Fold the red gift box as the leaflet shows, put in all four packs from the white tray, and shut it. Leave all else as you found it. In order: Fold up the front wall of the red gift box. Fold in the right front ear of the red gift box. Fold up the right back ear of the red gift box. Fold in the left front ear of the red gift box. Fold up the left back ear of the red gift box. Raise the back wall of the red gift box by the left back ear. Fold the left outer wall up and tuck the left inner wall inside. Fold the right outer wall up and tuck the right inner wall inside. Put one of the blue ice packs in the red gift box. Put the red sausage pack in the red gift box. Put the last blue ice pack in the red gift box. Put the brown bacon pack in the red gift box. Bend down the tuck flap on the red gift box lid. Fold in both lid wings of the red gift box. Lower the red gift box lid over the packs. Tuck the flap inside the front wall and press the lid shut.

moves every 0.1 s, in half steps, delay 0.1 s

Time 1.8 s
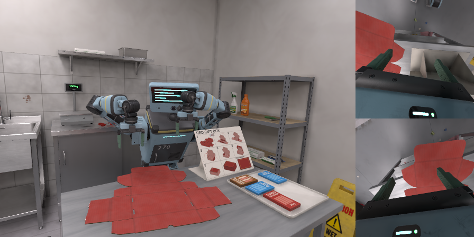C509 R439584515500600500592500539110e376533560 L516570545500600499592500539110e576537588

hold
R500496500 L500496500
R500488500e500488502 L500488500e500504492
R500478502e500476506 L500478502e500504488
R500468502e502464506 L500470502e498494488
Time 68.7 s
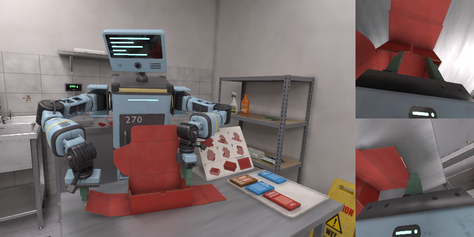C509 R413610432486593534403494475000e368533462 L513601456501600497529497404059e559535517

R514486502520498497500
R510494500508500496500
hold
hold
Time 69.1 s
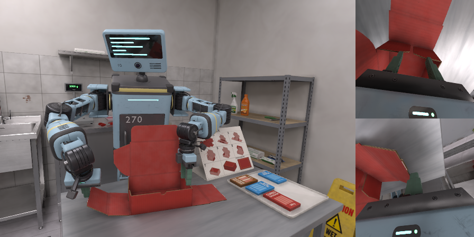C509 R415607432486587548404500473000e375535461 L513601456501600497529497404059e559535517

R516488502504494486500
R526474505509488472514
R530462505509490464500
R532454507509496466524
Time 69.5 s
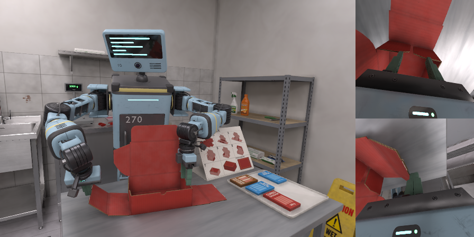C509 R417605433492586550405509470007e374535461 L513601456501600497529497404059e559535517

R532454507509498472500
R536458509509500480519e496486500
R536466509506500486500
R538472509504500490518
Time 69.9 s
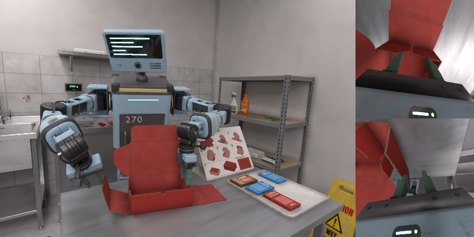C509 R424595434509583555410530469044e370533461 L513601456501600497529497404059e559535517

R538480509502500490500
R538486509504500488518
R538494509504500488500
R540502511504500488518
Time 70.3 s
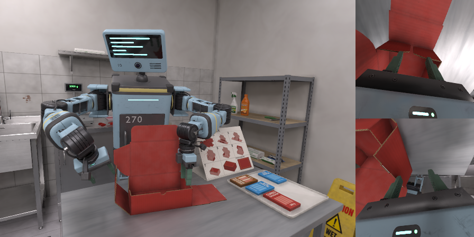C509 R431590437516581557413538470075e372533461 L513601456501600497529497404059e559535516

R540508511504500486500
R542514511504500486513
R550524513506502486500e520520501
R558534517506504486492e528524501
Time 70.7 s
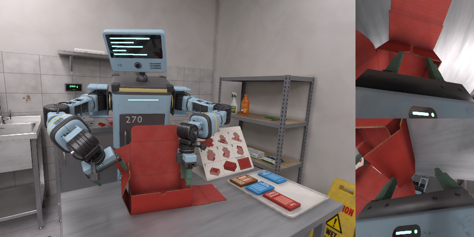C509 R440591439523577560417548471104e374536461 L513601456501600497529497404059e559535517

R558542517504504492500e532528503
R554538515502502498476e536524503
R542534513500502504500e536514501
R534526509498502510486e534504501
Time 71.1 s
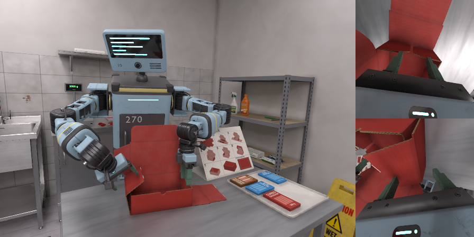C509 R452598443530573562420555475083e381541461 L513601456501600497529497404059e559535516

R526522507494500518500
R522526505489500526492
R514528502487502532500
R508530500485502534492
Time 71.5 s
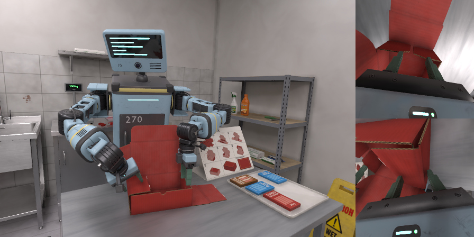C509 R458603445522578559414544473061e389541461 L513601456501600497529497404059e559535517

R502532498485502536500
R502534498485500536491
R496534498485500536500
R496534498485500532490e546496509
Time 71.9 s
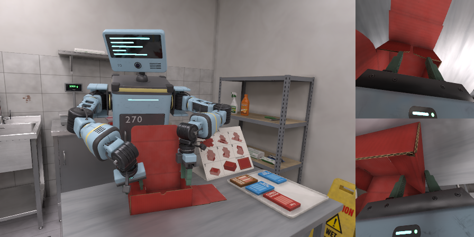C509 R458609445500587549406517471047e399539462 L513601456501600497529497404059e559535516

R486532494485500532490e540498509
R484530494487500528481e534504509
R484520494498500512500
R490514496508500498490
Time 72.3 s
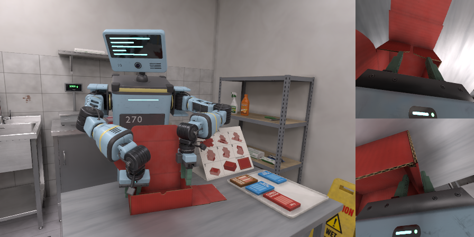C509 R455614444480589540405492471032e407539464 L513601456501600497529497404060e559535516

R490512496512500496490
R490510496512498498490
R490510496506498502490
R490510498502500506490
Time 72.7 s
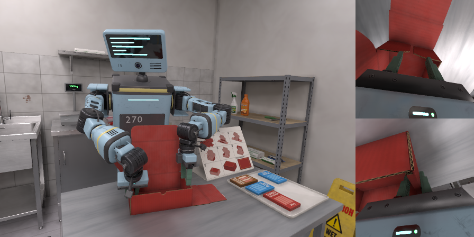C509 R455614444485587546404499471024e407541464 L513601456501600497529497404059e559535516

R492510498500500506490
R492510498500500506490
hold
hold
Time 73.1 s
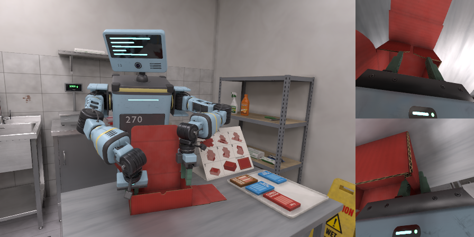C509 R455614444486587547404500471022e407541464 L513601456501600497529497404059e559535516

hold
R492506498
R492502498
R492496498
R494494498500498506490
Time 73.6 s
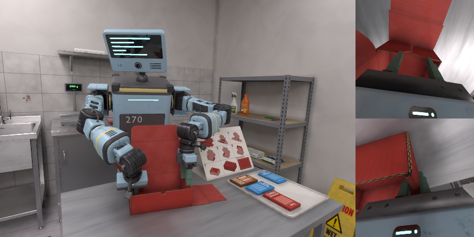C509 R455614444486587547404500471020e407541464 L513601456501600497529497404059e559535516

R496494498500498506491
R496498498500500504491
R498500498500500502492
hold
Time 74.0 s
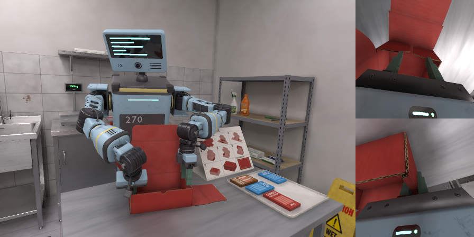C509 R454612444484587547404499471013e406540464 L513601456501600497529497404059e559535516

R502502500
R502502500500500502496
hold
hold
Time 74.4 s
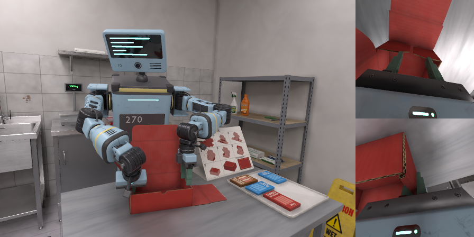C509 R454612444484587547404498471009e406540464 L513601456501600497529497404059e559535517

hold
R502510500502498502500 L500516500
R500518502504498502500 L500512500500500500500
R500524504 L502508500
R498528504504500504500 L502504500
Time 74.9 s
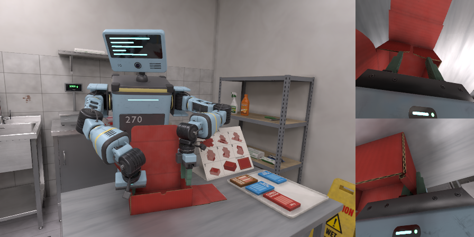C509 R453613444485587548404499471009e406541464 L512601456501600497529497404059e559535516

R496536506504500506500
R496538506504500506500
hold
hold
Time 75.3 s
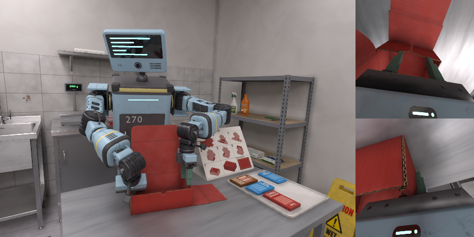C509 R454616444484586549404499471010e409543466 L513601456501600497529497404060e559535516

hold
R502502496500500500500
hold
hold
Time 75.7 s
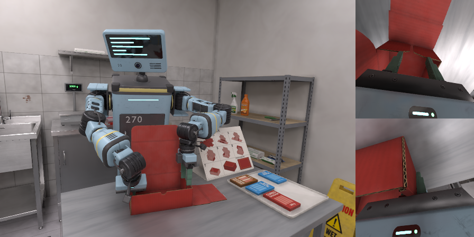C509 R454616443484586548404499471010e408543465 L513601456501600497529497404060e559535516

hold
R500502502
R500500500500500500500
hold
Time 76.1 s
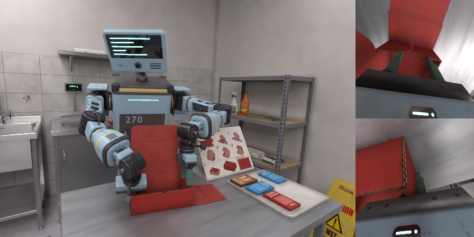C509 R454616443484587548405499470009e408543465 L513601456501600497529497404061e559535517

hold
hold
R500502500500500500511 L508492502500506500497
R500504500 L520478505502516500479
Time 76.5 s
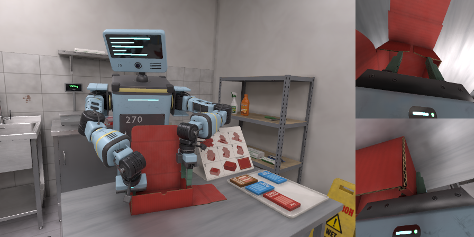C509 R454616443484587547405499470010e408543465 L513601456501600498529497404061e559535517

R496514506504500504500 L544474511502542500500
R494522512506502506486 L570482520502570498480
R496520508504502502500 L585494528504588498500
R500516504502500498500 L587506532504592498488e545490549
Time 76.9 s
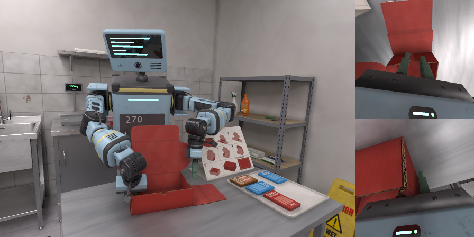C509 R454616443484586548404498471013e409544466 L524596459502600499491499400024e565532521

R498514502 L589518536504592498500
L591526538504592498493
R498514504504500502496 L589534538504592496500
L581538536504590498495
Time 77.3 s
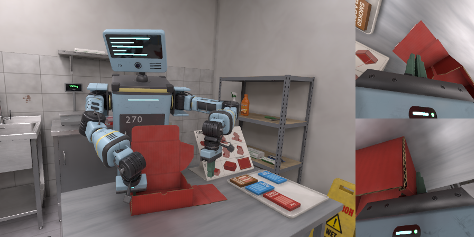C509 R454617443485587547405499470010e409544466 L543600468503600501431503428004e574532533

L565546530504568498500
L549556521502544498500e511512522
L526560509502522500500
L510560500
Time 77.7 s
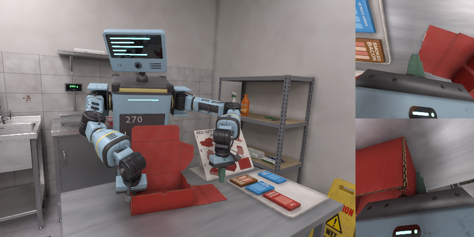C509 R454617443485587547405499470009e409544466 L556611474505600501406505465000e579534541

L500552498500500500500
L500538498
L500520498
hold
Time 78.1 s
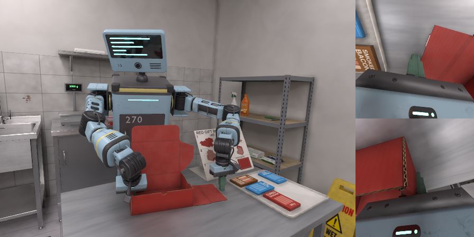C509 R454617443485587547405499470009e408544465 L556620474505600502406505466000e578539540

hold
L496504496
L490502496
L484500494
L484498492
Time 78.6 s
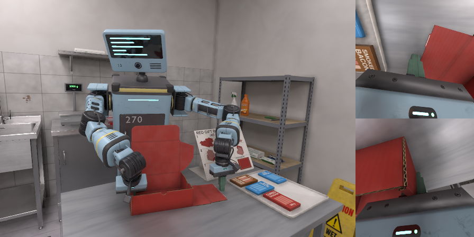C509 R454617443485587547404499470009e408544465 L556620474505600501406505466000e577539540

L490488494
R498514504504500502500 L492474494502500502500
L490468494512500504500
L490470492526498509500
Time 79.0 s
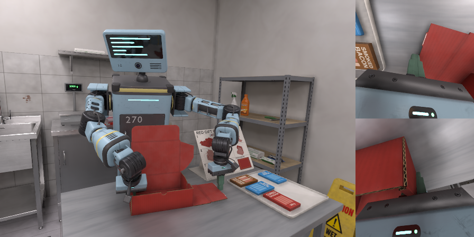C509 R454617443485587547404499470009e408544465 L554617473505600502406506466000e577538539

L488474492534498513500
L488478494534498517500
L486480496534498517500e463500449
L486480496536500519500e457502447
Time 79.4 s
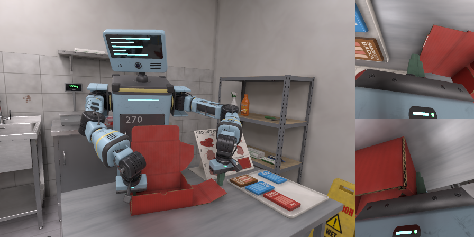C509 R454617443485587547404499471009e408543465 L553612473498597524406507466000e572538531

L486478494531500521500
L486478494525502521500
L488484494514502514500
L492494496506500506500
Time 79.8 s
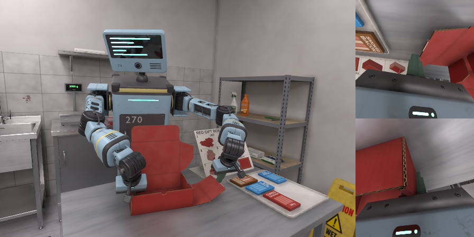C509 R454617443485587547404499470009e408544465 L551607472486588545405502467000e563539521

L496500496
hold
hold
L488488494494506516500
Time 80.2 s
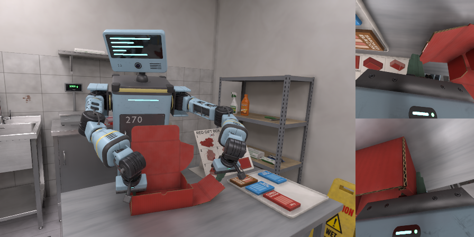C509 R454617443485587547404499470009e408544465 L551606472484587548405501468000e562539520

L480474491489512530514
L476462489489510534500
L470454487491504532527
L468454487491500528500
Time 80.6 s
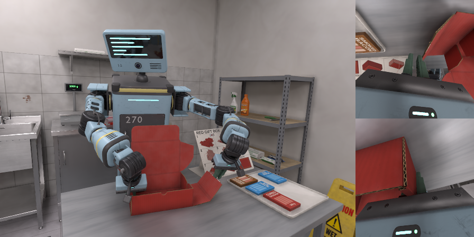C509 R454617443485587547404499470009e408544465 L548601471473586544405484474013e564538522

L468458487493500522519
L466464487496500514500e500486498
L464472487498500510518e496486494
L464480487498500510500
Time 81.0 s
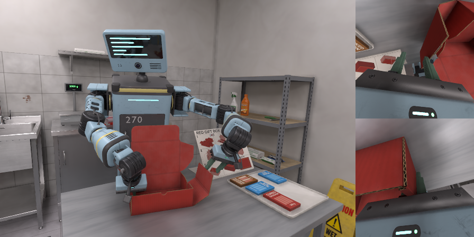C509 R454617443485587547405499470009e408543465 L541592469460583540409468476046e565536523

L464488487498500512518
L462494487498500514500
L462500485496500514518
L462508485496500514500
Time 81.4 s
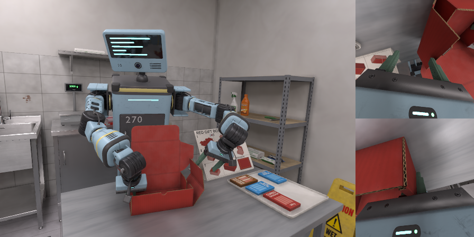C509 R454617443485587547405499470009e408543465 L533589466453580538412460476077e564536521

L460514485496500514513
L450526485498498514500
L442534483498496514492e480524487
L444540483500496510500
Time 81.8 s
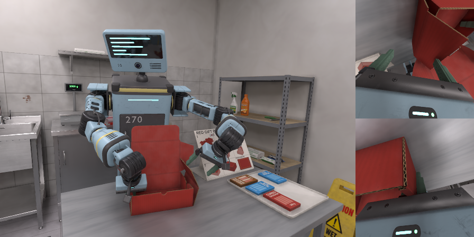C509 R454617443485587547405499470009e408543465 L524591464445576535417450478104e561541520

L448538485502496504476
L458532487502498496500
L468526489502498490486
L474524491504500482500
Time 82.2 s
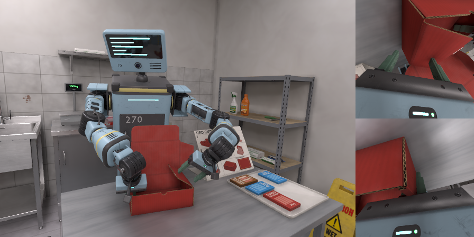C509 R454617443485587547405499470009e408543465 L513598461441573534419446475079e556545516

L480528493507500474492
L484528494507498466500
L494532496507498462493e473484475
L500532498507500460500e469484475
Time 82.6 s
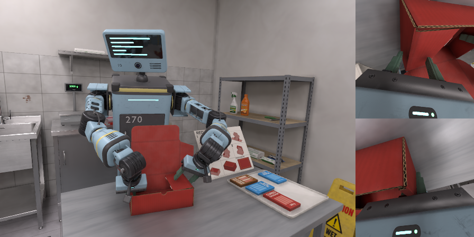C509 R454617443485587547405499470009e408543465 L508603459454581537412462473061e550545512

L502534498507500462490e465490475
L506532500507500462500
L506534500507500464490
L514532502507500464490
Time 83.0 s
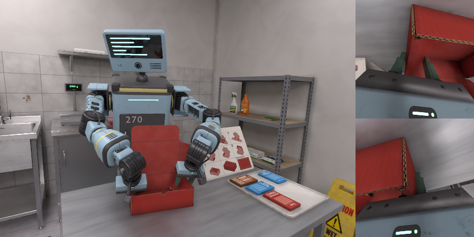C509 R454617443485587547405499470009e408543465 L509609459478589541405490471045e543542507

L516530504507500472490
L518518504506500490490
L512508504506500506490
L512502504508500510490
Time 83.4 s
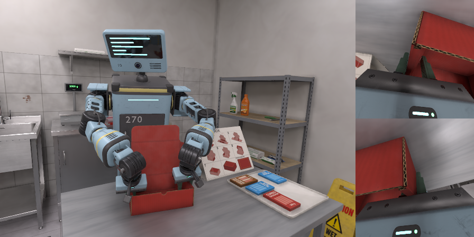C509 R454617443485587547405499470009e409544466 L511613460494589545405508471032e538542505

L512498504508500508490
L510498502506502504490
L508498502506502500490
L506500502504502496490
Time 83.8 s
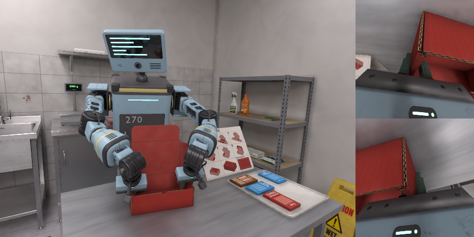C509 R454617443485587547404500471009e408543465 L512612460486587547405501470020e539543505

L504500502504500496491
L504500502502500498492
L502502500502502498492
L502502500
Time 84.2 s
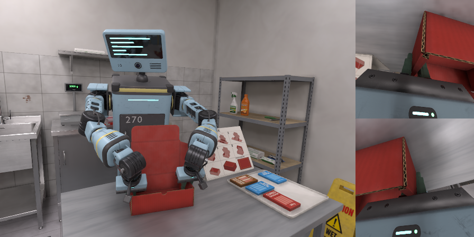C509 R454617443485587547405500470009e408543465 L512612460486587548405501470014e539543505

hold
L498502500502500498495
L498500498502500498495
L498496498
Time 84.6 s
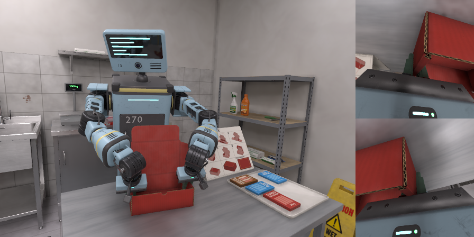C509 R454617443485587547405499470009e408543465 L513612461486587548405502470009e539543505

hold
hold
hold
R498512504504500502500 L498508500502502500500
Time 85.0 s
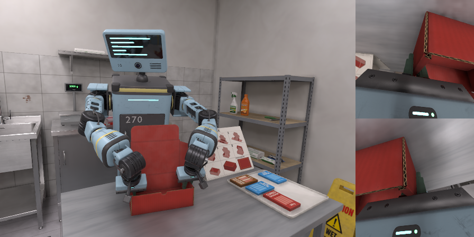C509 R454617443486587547404500470009e408543465 L513611460487587548405502470009e539543505

R498510502502500502500 L498518502504502500500
R500508500502500500500 L498524502
R502506498 L498530504506502500500
R502506498500500500500 L498538504
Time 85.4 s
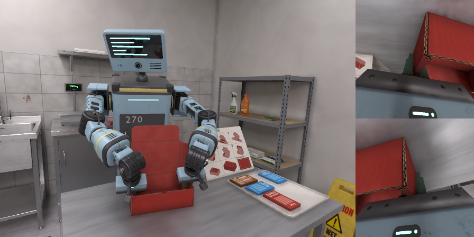C509 R454617443486587547404500470009e408543465 L513612461486586549405501470010e538544505

L498542506506500498500
hold
hold
hold
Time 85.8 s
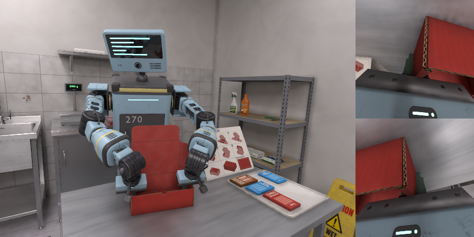C509 R454617443485588546404500470009e408543465 L513615460486586549405502470009e536545505

R500502496 L500502496500500500500
hold
hold
hold
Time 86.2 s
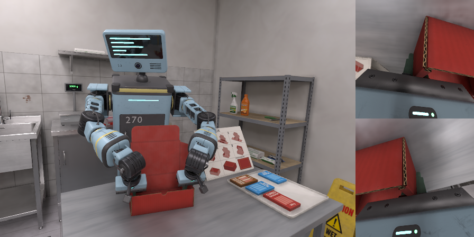C509 R454617442486588546405500470009e407543465 L513615460486587548405501470009e537546505

hold
hold
R500502502500500500521 L500502502502500500521
hold
hold
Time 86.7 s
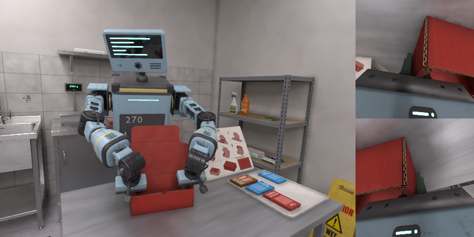C509 R454617442486588546405500470017e407543465 L513615460486586548405502470024e537545505

hold
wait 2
R500502502502500500510 L500502502502500500510
R500500502 L500500504
R500494502500500500514 L500496504500500500518
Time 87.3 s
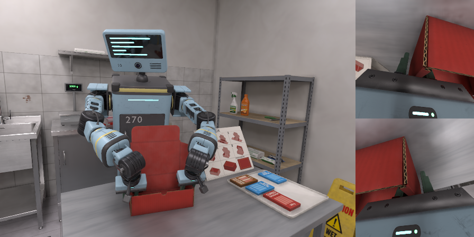C509 R454616442486588546404500470034e407543465 L513615460486586549405502470030e537545505

R500486502 L500488504
R500476496494500500500 L502476498492500498500
R502468492484500496500 L504466492480502495500
R502450490474500489500 L506450490468502495500
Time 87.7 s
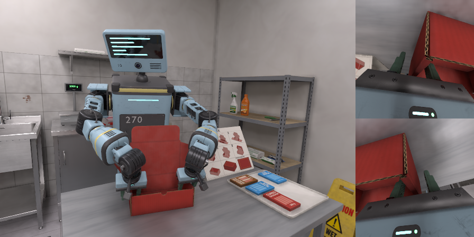C509 R454613442486588545405500470048e405541464 L513612460487587547405502470048e540544506

R500428490470502485500e424432480 L506428490462500495500e573442534
R494410484472506481500e422428486 L518416490464494495510e569438540
R487406480479512479500e420438492 L538420495472486495500e563448544
R471410471491524476495e410458498 L570444502482474496522e563466550
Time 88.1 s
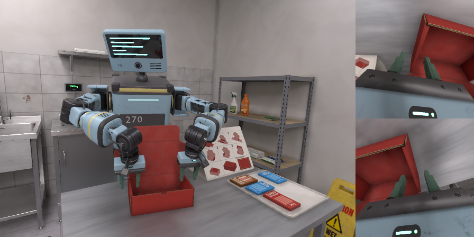C509 R454599439496596526404503472048e390528460 L515597458491597523405498469055e554532513

R451416461507542472500e398478505 L600474511492462494500e559482552
R439420456521554469496e396490511 L618498517500452492515e553492555
R441426468529556467500e402500517 L621510521502444490500e549498555
R448428485539558465496e407508524 L619516523500434490500e545502557
